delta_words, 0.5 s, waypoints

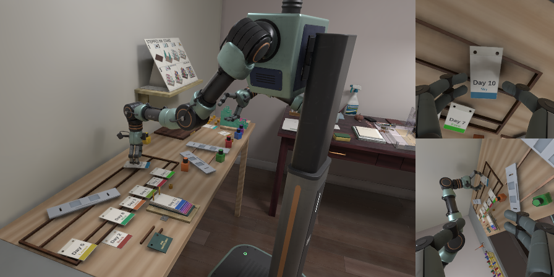R 95 364 1209, -76 50 -42, 48 86 15, 67, tips 0 -43 142, 12 41 143, -12 41 143. L -293 578 1093, 0 100 0, 1 0 100, 57, tips 0 37 135, 12 -36 136, -12 -36 136. Base. Camera 615, 2 39 92, 100 -5 0

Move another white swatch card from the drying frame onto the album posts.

R close 1t500500500i500500499m500500500 L down 25 close 1t500500500i500500500m500500499 B500500500
